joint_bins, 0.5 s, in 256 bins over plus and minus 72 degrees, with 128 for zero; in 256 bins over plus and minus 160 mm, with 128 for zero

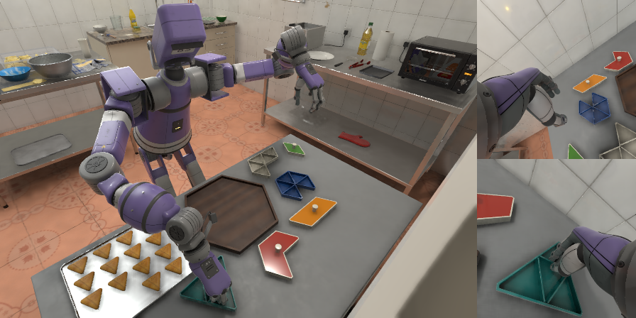R joints 98 41 -77 66 60 -52 30, 685 -272 900, 0 0 -100, 100 0 0, 0, tips 15 38 124, 25 50 125, 5 52 125, -10 41 57. L joints 122 64 -58 110 79 -98 42, 491 277 1200, 0 0 -100, -100 0 0, 50, tips 15 -14 124, 24 -79 125, 6 -79 125, -10 -40 66. Torso joints 434. Base. Camera 949 -449 1602, -58 53 -62, 66 75 2

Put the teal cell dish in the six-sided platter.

132 129 129 154 118 111 150 0 128 128 128 128 128 128 128 128 128 128 128 128 128 128 128 128 128 128 128 133 128 128 128 128 128 128 128 128 128 128 128 128 128 128 128 128
